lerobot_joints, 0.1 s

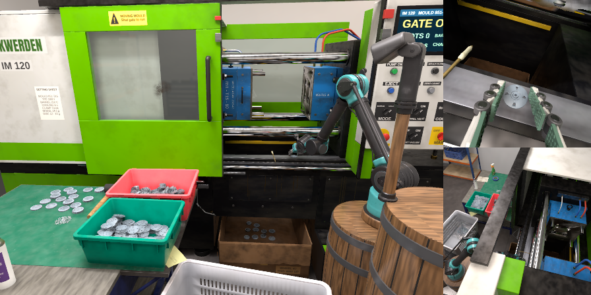R joints -28 38 151 -28 41 -145, 919 243 115, 81 8 -58, 10 -100 0, 45. Camera -918 583 756, 95 8 -31, 8 -100 -1
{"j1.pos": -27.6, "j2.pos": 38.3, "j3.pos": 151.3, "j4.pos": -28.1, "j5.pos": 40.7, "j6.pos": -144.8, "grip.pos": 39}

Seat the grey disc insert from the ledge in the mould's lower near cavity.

{"j1.pos": -27.7, "j2.pos": 37.0, "j3.pos": 150.1, "j4.pos": -28.2, "j5.pos": 40.7, "j6.pos": -144.7, "grip.pos": 38}
